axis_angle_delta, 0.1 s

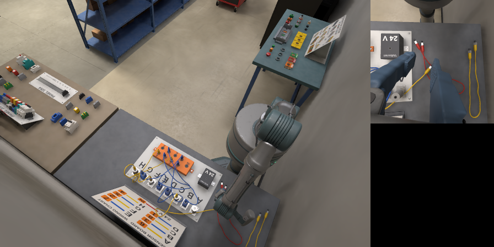R 306 -315 161, -25 38 -89, 89 46 -5, 38. Base. Camera 493 -655 1254, -52 18 -84, 25 97 5

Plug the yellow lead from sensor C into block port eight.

position: 0.3 -0.1 -0.5; gripper: 3.0
base: 0.0 0.0 0.0
